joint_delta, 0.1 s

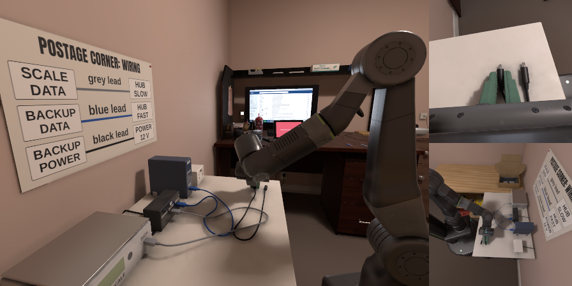R joints 25 19 108 -47 63 116, 320 -333 17, -28 -58 -76, -90 43 0, 11. Torso joints 180. Camera 551 382 334, -11 -97 -21, -99 12 -2

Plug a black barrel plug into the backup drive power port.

R500500500500500500489
